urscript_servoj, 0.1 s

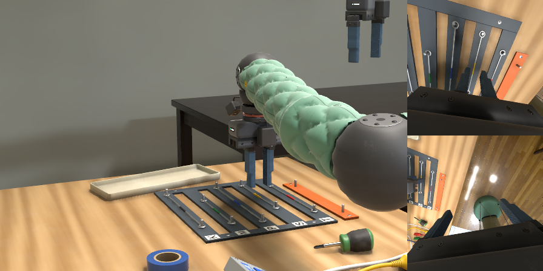R joints 105 20 -84 106 -73 97 -93, 634 97 1129, 0 0 -100, 0 -100 0, 110. L joints 75 60 -73 108 84 -96 12, 738 363 900, 0 0 -100, -56 -83 0, 24. Torso joints 576. Camera 91 1450 1262, 57 -79 -21, -81 -58 -2
servoj([1.8411, 0.3573, -1.4632, 1.8512, -1.2724, 1.6902, -1.6155]) # right
rq_move(0) # right
servoj([1.3159, 1.0506, -1.2747, 1.8832, 1.4682, -1.6784, 0.2135]) # left
rq_move(200) # left
set_torso([0.576])

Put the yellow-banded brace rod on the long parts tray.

servoj([1.3089, 1.0507, -1.2767, 1.8813, 1.4623, -1.6715, 0.2112]) # left
